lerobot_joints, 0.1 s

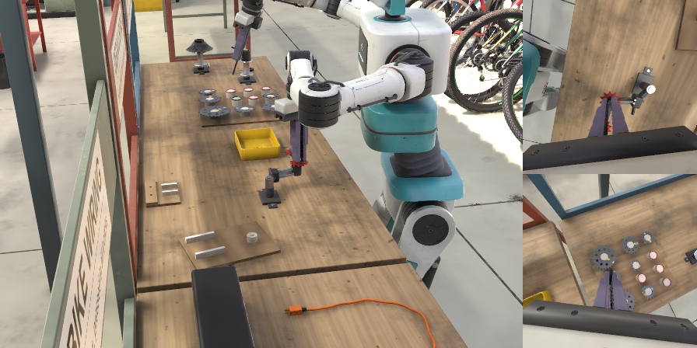R joints 101 68 -83 94 -100 93 -136, 527 -443 215, 32 -13 -94, -35 -94 2, 4. L joints 89 45 -87 132 -89 92 -147, 321 147 93, 0 0 -100, 81 59 0, 9. Torso joints 377. Base. Camera 346 1775 799, 4 -91 -42, -100 -4 -2
{"right_j1.pos": 101.3, "right_j2.pos": 68.3, "right_j3.pos": -83.3, "right_j4.pos": 94.3, "right_j5.pos": -99.6, "right_j6.pos": 93.3, "right_j7.pos": -135.5, "right_grip.pos": 3, "left_j1.pos": 89.3, "left_j2.pos": 44.8, "left_j3.pos": -86.9, "left_j4.pos": 131.7, "left_j5.pos": -88.8, "left_j6.pos": 92.2, "left_j7.pos": -147.2, "left_grip.pos": 7, "t1.pos": 376.8, "forward.pos": 0.0, "left.pos": 0.0, "turn_left.pos": 0.0}

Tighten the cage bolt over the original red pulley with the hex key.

{"right_j1.pos": 101.3, "right_j2.pos": 68.3, "right_j3.pos": -83.3, "right_j4.pos": 94.4, "right_j5.pos": -99.6, "right_j6.pos": 93.4, "right_j7.pos": -135.5, "right_grip.pos": 0, "left_j1.pos": 88.7, "left_j2.pos": 45.0, "left_j3.pos": -86.4, "left_j4.pos": 132.0, "left_j5.pos": -89.0, "left_j6.pos": 92.4, "left_j7.pos": -164.6, "left_grip.pos": 19, "t1.pos": 376.8, "forward.pos": 0.0, "left.pos": 0.0, "turn_left.pos": 0.0}
